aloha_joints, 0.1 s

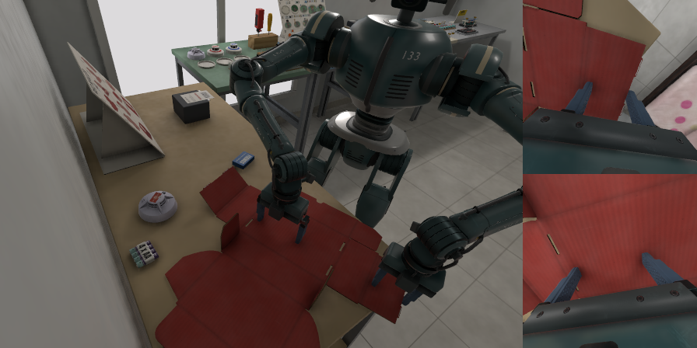R joints 82 14 -101 73 86 -75 61, 509 -45 15, 0 0 -100, 1 100 0, 110. L joints 84 45 -105 85 90 -69 39, 506 254 13, 0 -6 -100, 0 100 -6, 61. Torso joints 392. Base. Camera 964 146 620, -65 -38 -66, -55 83 8
[1.471, 0.788, -1.832, 1.480, 1.577, -1.199, 0.689, 0.55, 1.430, 0.249, -1.770, 1.282, 1.505, -1.310, 1.064, 1.00, 0.392, 0.000, 0.000, 0.000]

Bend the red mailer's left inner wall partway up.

[1.473, 0.771, -1.827, 1.476, 1.582, -1.206, 0.699, 0.55, 1.404, 0.241, -1.780, 1.258, 1.500, -1.288, 1.051, 1.00, 0.391, 0.000, 0.000, 0.000]
